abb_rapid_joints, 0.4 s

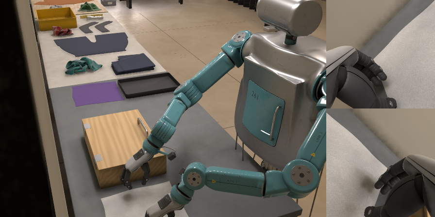R joints 57 8 -62 66 16 -70 58, 605 -54 891, 1 0 -100, 100 -8 1, 36, tips 15 21 124, 21 72 125, 4 72 126. L joints 55 25 -59 72 30 -59 40, 617 171 890, 1 0 -100, -100 8 -1, 35, tips 15 -22 124, 21 -72 125, 4 -72 125. Torso joints 372. Base. Camera 924 865 1736, -37 -79 -48, -91 42 0
T_ROB_R: MoveAbsJ [56.6,7.5,-61.7,66.1,15.7,-69.7,58.2], vmax, fine, tool0;
T_ROB_R: g_MoveTo 35.6;
T_ROB_R: Set_thumb [15.1,21.4,124.3];
T_ROB_R: Set_index [20.9,72.1,125.4];
T_ROB_R: Set_middle [4.4,71.8,125.6];
T_ROB_L: MoveAbsJ [55.4,25.0,-58.8,72.3,30.4,-58.8,39.6], vmax, fine, tool0;
T_ROB_L: g_MoveTo 35.1;
T_ROB_L: Set_thumb [14.7,-21.6,124.4];
T_ROB_L: Set_index [21.2,-72.0,125.3];
T_ROB_L: Set_middle [3.9,-71.5,125.5];
Set_torso [371.7];
Set_base [0.0,0.0,0.0];

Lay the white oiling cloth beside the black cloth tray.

T_ROB_R: MoveAbsJ [56.3,6.5,-63.8,61.7,15.3,-65.9,60.0], vmax, fine, tool0;
T_ROB_R: g_MoveTo 35.9;
T_ROB_R: Set_thumb [15.2,21.1,124.3];
T_ROB_R: Set_index [20.9,71.5,125.6];
T_ROB_R: Set_middle [4.3,72.6,125.6];
T_ROB_L: MoveAbsJ [54.4,23.3,-59.2,67.9,29.5,-55.2,38.9], vmax, fine, tool0;
T_ROB_L: g_MoveTo 35.7;
T_ROB_L: Set_thumb [14.8,-21.4,124.4];
T_ROB_L: Set_index [21.2,-72.0,125.2];
T_ROB_L: Set_middle [3.9,-71.4,125.5];
Set_base [0.0,-0.2,0.0];
